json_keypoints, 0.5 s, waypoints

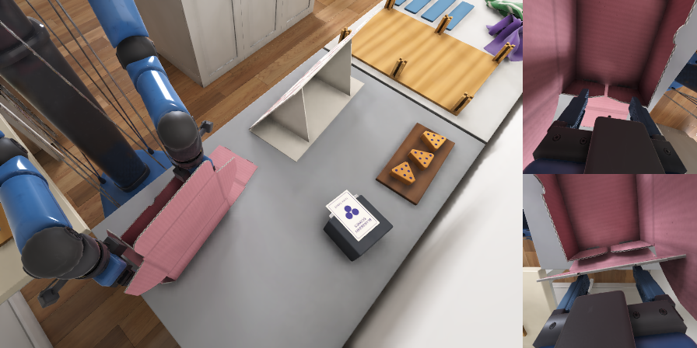R 503 -238 95, 0 8 -100, 100 5 0, 80. L 488 24 81, 0 0 -100, -100 -4 0, 75. Base. Camera 814 -146 748, -27 38 -89, 81 59 0
{"right": {"points": [503.5, -247.6, 214.6, 453.6, -240.1, 94.9, 553.1, -235.4, 95.1]}, "left": {"points": [488.4, 24.4, 201.0, 440.5, 22.3, 81.1, 535.5, 26.3, 80.8]}, "base": [0.0, 0.0, 0.000]}

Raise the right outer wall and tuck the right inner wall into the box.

{"right": {"points": [502.4, -183.2, 212.1, 452.7, -185.9, 92.1, 552.3, -181.0, 92.2]}, "left": {"points": [488.5, 25.3, 186.0, 440.8, 23.1, 66.0, 536.4, 27.3, 66.1]}, "base": [0.0, -0.1, 0.000]}
